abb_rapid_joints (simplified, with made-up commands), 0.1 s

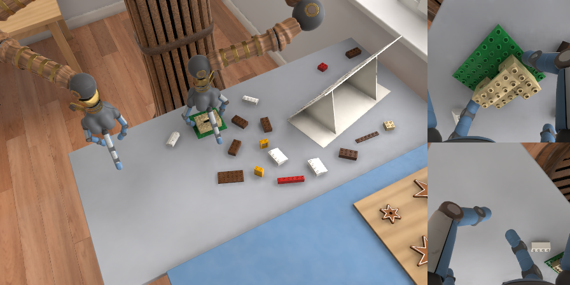R joints 97 79 -121 130 61 -74 -46, 389 -450 122, 0 0 -100, 5 100 0, 41, tips 0 -30 179, 146 0 157, 0 30 179, -146 0 157. L joints 20 60 -114 112 54 -81 8, 399 -72 35, -2 -1 -100, 5 100 -1, 105, tips 0 62 179, 145 0 159, 0 -62 178, -143 0 160. Torso joints 424. Base. Camera 1342 -357 1197, -56 18 -81, 42 90 -9
T_ROB_R: MoveAbsJ [96.5,79.4,-121.4,130.4,60.5,-74.2,-46.3], v10, fine, tool0;
T_ROB_R: g_MoveTo 41.2;
T_ROB_R: Set_thumb [0.0,-30.5,178.6];
T_ROB_R: Set_index [146.3,0.0,157.1];
T_ROB_R: Set_middle [0.1,30.3,178.9];
T_ROB_R: Set_ring [-146.2,0.0,157.2];
T_ROB_L: MoveAbsJ [20.3,59.7,-114.3,112.0,53.5,-81.1,8.0], v10, fine, tool0;
T_ROB_L: g_MoveTo 104.6;
T_ROB_L: Set_thumb [0.0,62.4,178.7];
T_ROB_L: Set_index [144.5,0.0,158.6];
T_ROB_L: Set_middle [-0.1,-61.7,178.4];
T_ROB_L: Set_ring [-143.2,0.0,160.2];
Set_torso [424.0];
Set_base [0.0,0.0,0.0];

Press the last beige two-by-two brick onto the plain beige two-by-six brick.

T_ROB_R: g_MoveTo 41.4;
T_ROB_R: Set_thumb [0.0,-29.9,178.7];
T_ROB_R: Set_index [146.8,0.0,156.5];
T_ROB_R: Set_middle [0.1,30.7,179.0];
T_ROB_R: Set_ring [-146.8,0.0,156.5];
T_ROB_L: MoveAbsJ [20.3,59.7,-114.2,112.0,53.5,-81.2,8.1], v10, fine, tool0;
T_ROB_L: g_MoveTo 105.0;
T_ROB_L: Set_thumb [0.0,62.7,178.7];
T_ROB_L: Set_index [145.4,0.0,157.9];
T_ROB_L: Set_middle [-0.1,-62.1,178.5];
T_ROB_L: Set_ring [-145.6,0.0,157.6];
Set_base [0.1,0.0,0.0];
